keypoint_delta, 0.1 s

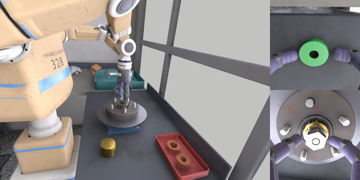R -34 288 581, 0 100 0, -35 0 94, 42, tips 0 -29 146, 0 29 147. L -60 427 938, 0 100 0, 95 0 30, 49, tips 0 33 131, 0 -32 131. Base. Camera 427, 3 38 92, 100 -8 0

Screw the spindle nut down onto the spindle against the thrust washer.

R499500500531500516471500483t500500500i500501500 L499502500506499502497500499t500500501i500500501 B500500500
